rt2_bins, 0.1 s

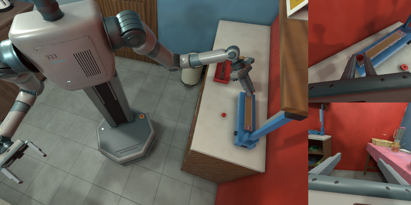R 323 -402 78, 74 67 -7, 67 -74 0, 128. L 315 837 101, 68 31 -66, 41 -91 0, 24. Base. Camera 648 173 841, -53 12 -84, 31 95 -6

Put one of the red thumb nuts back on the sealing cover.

0 128 128 128 128 128 128 0 128 128 128 128 128 128 227 128 128 128
